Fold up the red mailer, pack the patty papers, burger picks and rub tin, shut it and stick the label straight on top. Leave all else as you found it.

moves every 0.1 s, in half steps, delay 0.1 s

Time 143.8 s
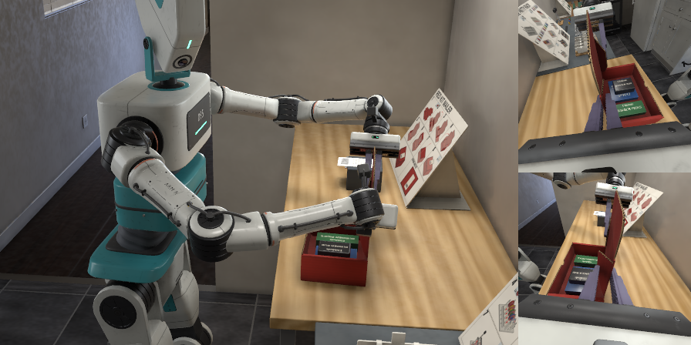C522 R565670585516554582598500480025e481642515 L573670621485565425402501520007e523643713

R500500500500500500475
hold
hold
hold
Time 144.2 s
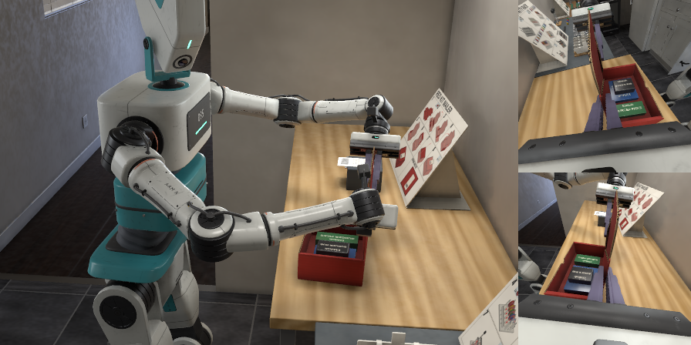C522 R565670585515554583598501481007e481642515 L572670621483565426402500522007e523643713

hold
hold
hold
hold
L501500499500498500523
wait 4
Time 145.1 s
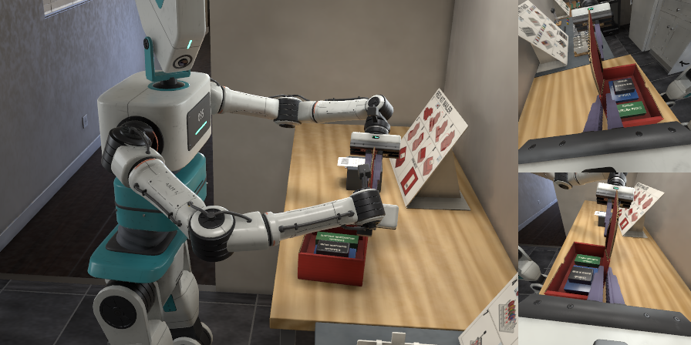C522 R565670585516554582598501481006e481642515 L573670621484565425402500522029e523643713

L500500500500498500500
L504486517
L514456550
L523430573500500500495
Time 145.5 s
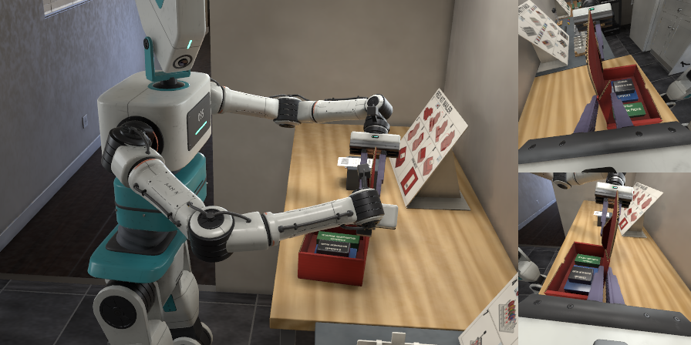C522 R565670585516554582598500480006e481642514 L573668623484565426402500521030e523641715

L529420572
R500500500 L539422544500500500470
L555426496
L547438448
